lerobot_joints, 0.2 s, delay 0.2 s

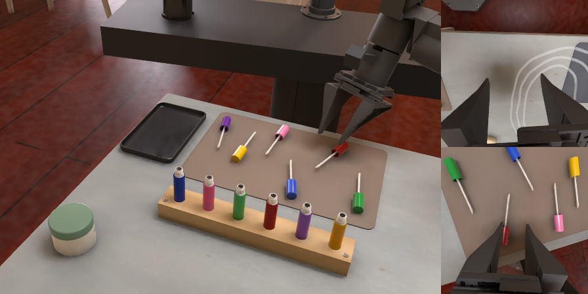R joints 61 53 70 62 113 -90, 374 40 45, 30 -26 -92, -49 -87 9, 33. L joints 1 27 93 61 92 -1, 397 300 103, 0 4 -100, 4 100 4, 75. Camera 1019 -23 471, -79 -14 -60, -20 98 4
{"right_j1.pos": 60.5, "right_j2.pos": 52.9, "right_j3.pos": 69.7, "right_j4.pos": 62.5, "right_j5.pos": 112.8, "right_j6.pos": -89.8, "right_grip.pos": 45, "left_j1.pos": 1.2, "left_j2.pos": 26.8, "left_j3.pos": 92.7, "left_j4.pos": 60.6, "left_j5.pos": 92.2, "left_j6.pos": -0.8, "left_grip.pos": 100}

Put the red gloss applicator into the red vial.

{"right_j1.pos": 62.3, "right_j2.pos": 55.8, "right_j3.pos": 67.7, "right_j4.pos": 61.9, "right_j5.pos": 113.7, "right_j6.pos": -89.9, "right_grip.pos": 37, "left_j1.pos": 1.2, "left_j2.pos": 26.8, "left_j3.pos": 92.7, "left_j4.pos": 60.6, "left_j5.pos": 92.2, "left_j6.pos": -0.8, "left_grip.pos": 100}
